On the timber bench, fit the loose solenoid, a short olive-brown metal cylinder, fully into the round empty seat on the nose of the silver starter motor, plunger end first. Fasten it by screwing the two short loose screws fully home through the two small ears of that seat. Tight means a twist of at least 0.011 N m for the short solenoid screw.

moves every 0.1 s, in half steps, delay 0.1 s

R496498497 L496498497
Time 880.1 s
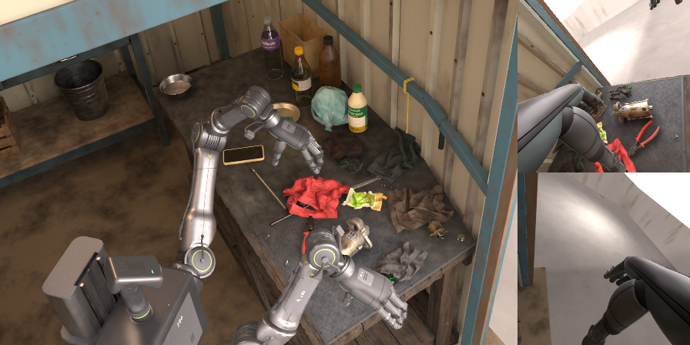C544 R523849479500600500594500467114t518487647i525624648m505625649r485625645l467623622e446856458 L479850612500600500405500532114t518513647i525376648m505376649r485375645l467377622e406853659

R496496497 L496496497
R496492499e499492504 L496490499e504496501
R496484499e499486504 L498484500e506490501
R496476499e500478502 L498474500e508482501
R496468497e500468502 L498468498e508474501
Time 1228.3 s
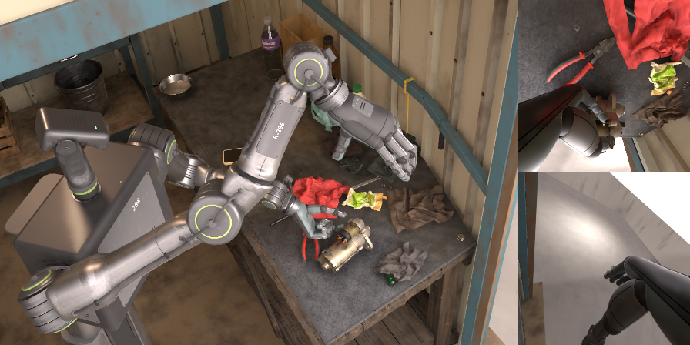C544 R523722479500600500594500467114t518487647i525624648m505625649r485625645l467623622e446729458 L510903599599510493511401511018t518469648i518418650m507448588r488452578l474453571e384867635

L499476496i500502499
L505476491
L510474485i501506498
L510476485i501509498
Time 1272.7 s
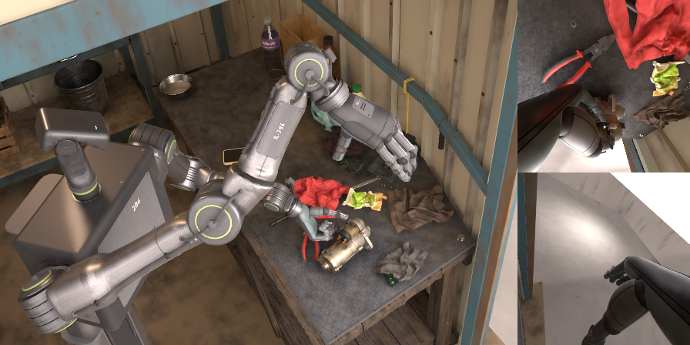C544 R524722479500600500594500467114t518487647i525624648m505625649r485625645l467623622e446729458 L512906599599510493511401511018t518469648i518420649m507448588r488452578l474453571e385868633

L486478510
L489478508
L493478503
L500476498
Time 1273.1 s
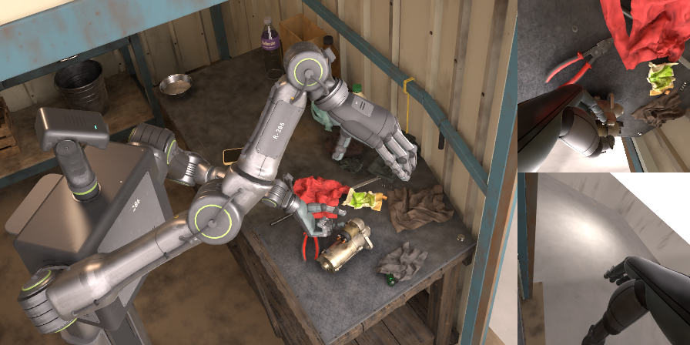C544 R523722479500600500594500467114t518487647i525624648m505625649r485625645l467623622e446729458 L511903600599510493511401511018t518469648i518418649m507448588r488452578l474453571e384866637

L505474491
L510474485
L512478486i499502500
L503484494
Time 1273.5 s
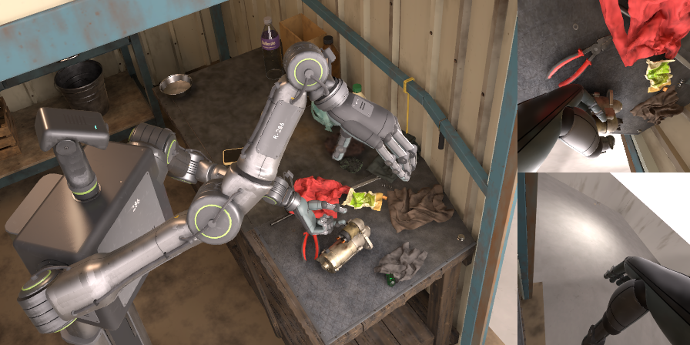C544 R524722479500600500594500467114t518487647i525624648m505625649r485625645l467623622e446729458 L512899599599510493511401511018t518469648i518419649m507448588r488452578l474453571e387865637

L493490503
L484504514
L479518519
L481530515
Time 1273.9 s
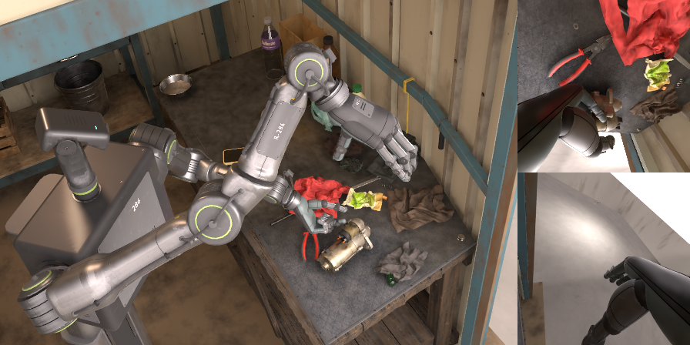C544 R523722479500600500594500467114t518487647i525624648m505625649r485625645l467623622e446729458 L511900600599510493511401511018t518469648i518419649m507448588r488452578l474453571e385864638

L487538508
L499538496
L508534487
L515518480
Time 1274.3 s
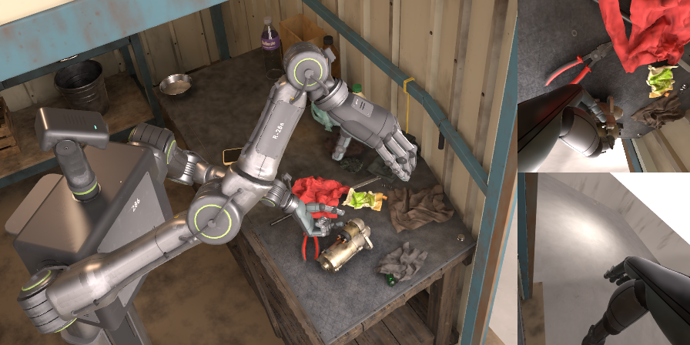C544 R523722479500600500594500467114t518487647i525624648m505625649r485625645l467623622e446729458 L510906601599510492510401511018t518469648i518419649m507448588r488452578l474453571e383867635

L515504482
L508490489
L498480498
L491476507
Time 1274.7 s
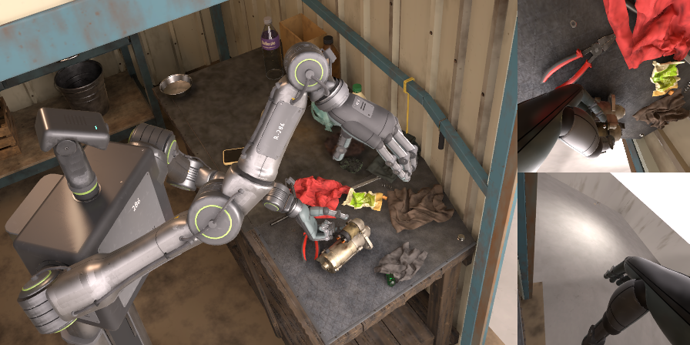C544 R524722479500600500594500467114t518487647i525624648m505625649r485625645l467623622e446729458 L512906599599510493511401511018t518469648i518419649m507448588r488452578l474453571e385868633

L486476510
L489478508i500501500
L493478503
L500476498
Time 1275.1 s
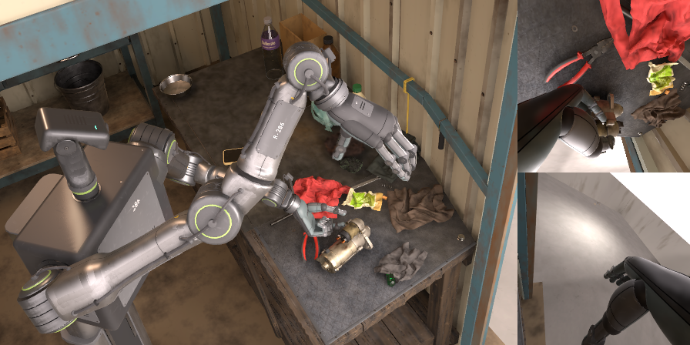C544 R523722479500600500594500467114t518487647i525624648m505625649r485625645l467623622e446729458 L511903600599510493511401511019t518469648i517417650m507448588r488452578l474453571e384866637

L505474491i501503499
L510472485
L510476485i501507498
L503484494i500502500
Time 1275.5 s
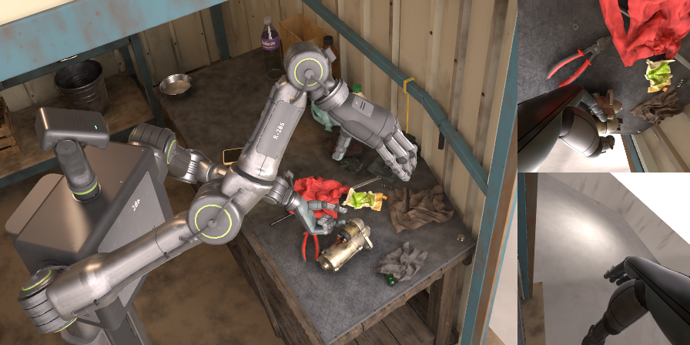C544 R523722479500600500594500467114t518487647i525624648m505625649r485625645l467623622e446729458 L512899599599510493511401511017t518469648i519420649m507448588r488452578l474453571e387865637

L493492503i499500500
L484504514
L479518519
L481530515
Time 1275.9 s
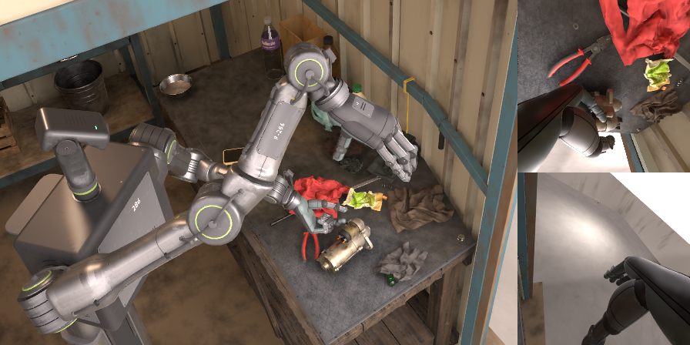C544 R524722479500600500594500467114t518487647i525624648m505625649r485625645l467623622e446729458 L511899600599510493511401511018t518469648i518420649m507448588r488452578l474453571e385864638

L486538510
L493528503
hold
hold
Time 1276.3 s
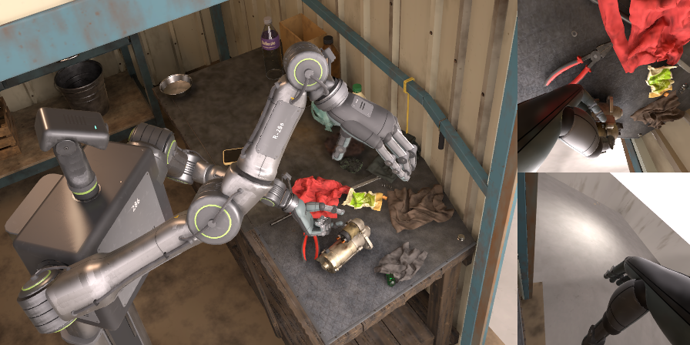C544 R524722479500600500594500467114t518487647i525624648m505625649r485625645l467623622e446729458 L510905602599510493511401511018t518469648i518420649m507448588r488452578l474453571e383865637

hold
hold
L502508490
L507516481
L512514476
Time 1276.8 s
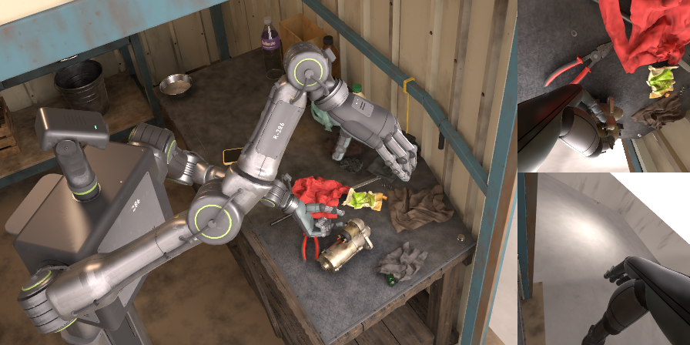C544 R523722479500600500594500467114t518487647i525624648m505625649r485625645l467623622e446729458 L510906601599510492511401511018t518469648i518420649m507448588r488452578l474453571e383867635

L514502478
L506488487
L498478498
L491476507
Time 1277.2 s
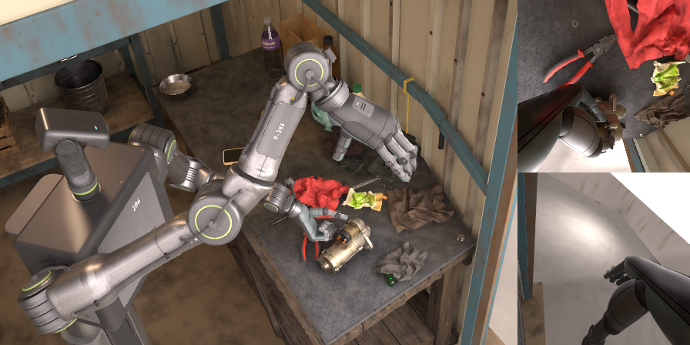C544 R524722479500600500594500467114t518487647i525624648m505625649r485625645l467623622e446729458 L512906598599510493511401511018t518469648i518420649m507448588r488452578l474453571e385869633

L488478510
L491478509i500501500
L493478503
L500476498
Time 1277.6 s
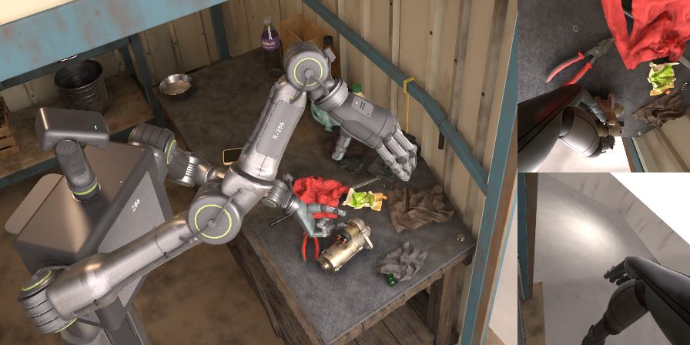C544 R523722479500600500594500467114t518487647i525624648m505625649r485625645l467623622e446729458 L511903600599510493511401511019t518469648i518417649m507448588r488452578l474453571e384866636

L505474491i500503500
L510474487i500505499
L512476486i501508499
L507482493i501508499
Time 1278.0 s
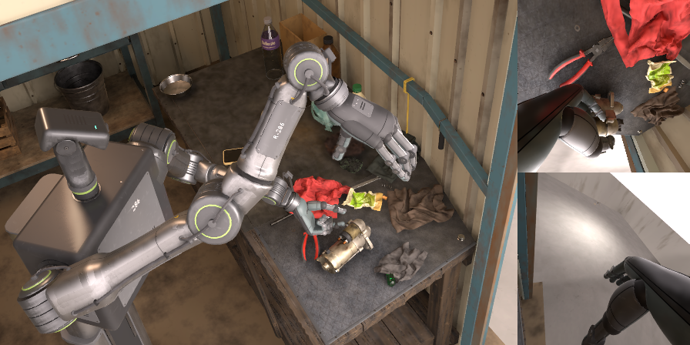C544 R523722479500600500594500467114t518487647i525624648m505625649r485625645l467623622e446729458 L512899599599510492511401511018t518469648i518419649m507448588r488452578l474453571e386866637

L495492503i500502500
L484504514i499499500
L477516519
L479530515
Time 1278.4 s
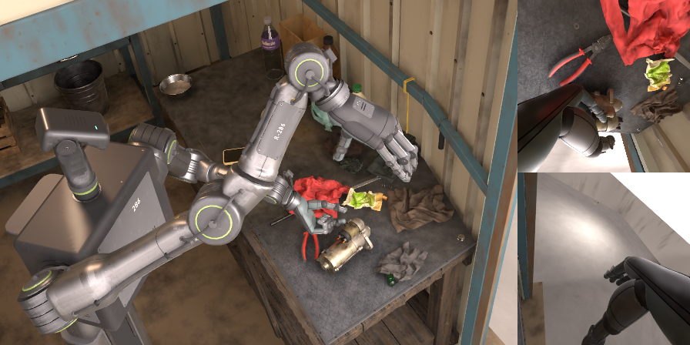C544 R524722479500600500594500467114t518487647i525624648m505625649r485625645l467623622e446729458 L511899600599510493511401511017t518469648i518420649m507448588r488452578l474453571e385864638

L487538508i500499500
L499538496
L508534487
L515518480
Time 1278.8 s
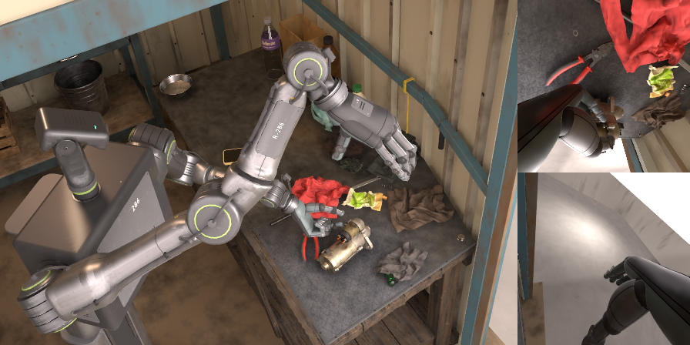C544 R523722479500600500594500467114t518487647i525624648m505625649r485625645l467623622e446729458 L510906600599510492510401511018t518469648i518420649m507448588r488452578l474453571e383867635

L515504480
L508488489
L498478498
L491476507
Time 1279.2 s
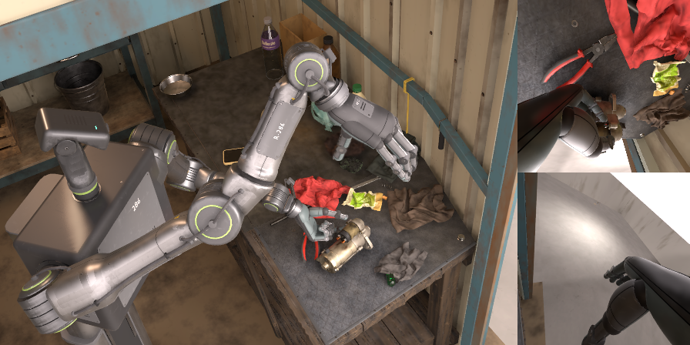C544 R524722479500600500594500467114t518487647i525624648m505625649r485625645l467623622e446729458 L512906598599510493511401511018t518469648i518420649m507448588r488452578l474453571e385869633

L486478510
L489480508
L493478503i500502500
L500476498
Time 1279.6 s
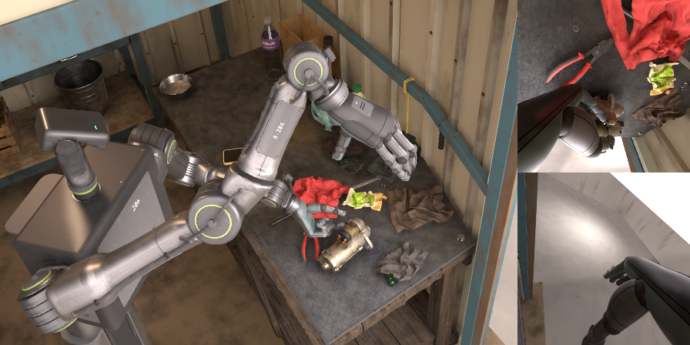C544 R523722479500600500594500467114t518487647i525624648m505625649r485625645l467623622e446729458 L511903600599510493511401511019t518469648i518417650m507448588r488452578l474453571e384866636

L505474493
L512474488i500505499
L512476486i500506499
L505484493i500503499
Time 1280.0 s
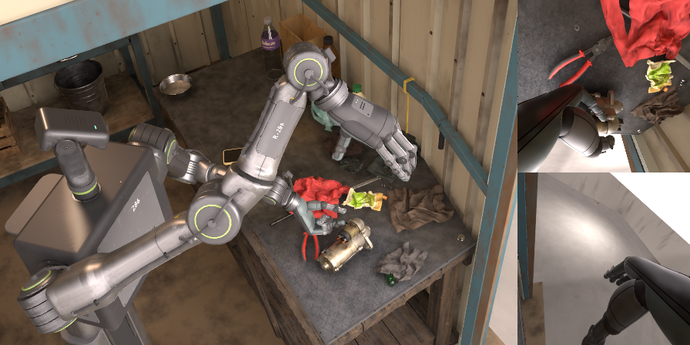C544 R523722479500600500594500467114t518487647i525624648m505625649r485625645l467623622e446729458 L512899599599510492511401511018t518469648i518420649m507448588r488452578l474453571e386865637

L493492503i499500500
L484504514i500499500
L479516519
L481530515
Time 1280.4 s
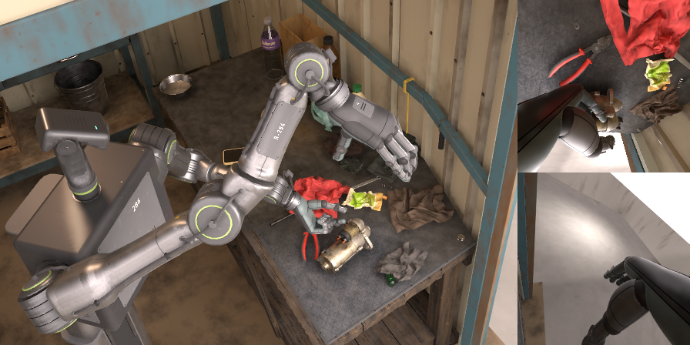C544 R524722479500600500594500467114t518487647i525624648m505625649r485625645l467623622e446729458 L511899600599510493511401511018t518469648i518420649m507448588r488452578l474453571e385864638

L487538508
L499540496
L508534487
L515518480
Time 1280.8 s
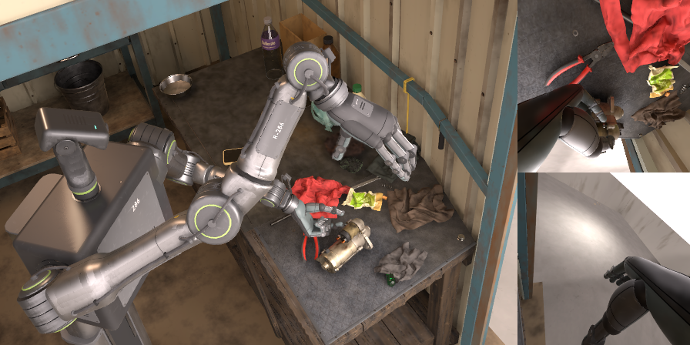C544 R523722479500600500594500467114t518487647i525624648m505625649r485625645l467623622e446729458 L510906600599510492510401511018t518469648i518419649m507448588r488452578l474453571e383867635

L515502480
L508488489
L498478498
L491476507
